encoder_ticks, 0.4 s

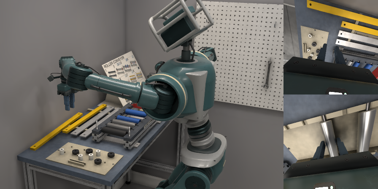R joints 73 93 -92 97 -92 71 5, 335 -540 829, -1 0 -100, -1 -100 0, 38. L joints 106 25 -106 77 -74 85 49, 538 127 986, 0 1 -100, -1 -100 -1, 26. Torso joints 364. Base. Camera -354 1345 1586, 37 -86 -34, -92 -40 1
2880,3107,996,3152,1004,2856,2100,38,3257,2330,845,2927,1206,3017,2607,26,364,0,0,2048

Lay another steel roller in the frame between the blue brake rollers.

2874,3104,991,3149,1003,2845,2100,38,3257,2330,845,2926,1206,3017,2607,26,364,0,0,2048
